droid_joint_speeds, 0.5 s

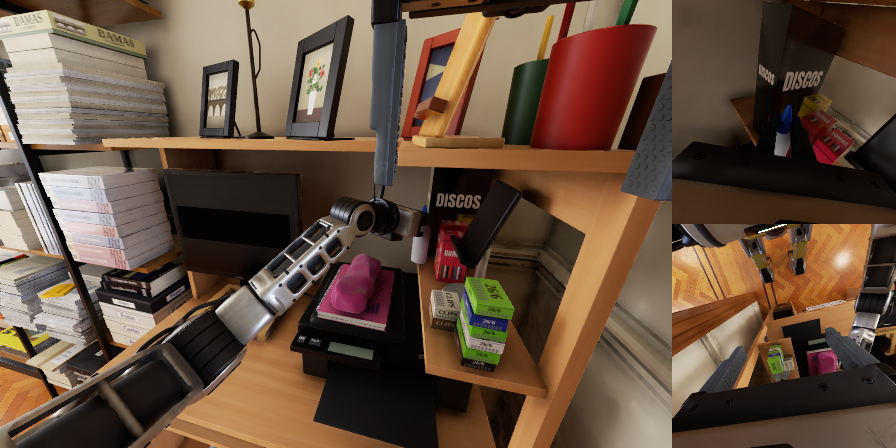R joints 156 15 -102 84 -28 104 -110, 278 -28 1299, 0 0 -100, 0 100 0, 110. L joints 66 8 -40 71 47 -42 0, 692 -29 1136, 75 -62 -21, -64 -77 0, 18. Torso joints 401. Camera 130 23 1315, 91 24 -34, 25 -97 0

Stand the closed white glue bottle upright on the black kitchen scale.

[0.00, 0.00, 0.00, 0.00, 0.00, 0.00, 0.00, 0.00, -0.26, 0.38, 0.18, 0.77, -0.42, -0.40, 0.53, 0.89, 0.000]
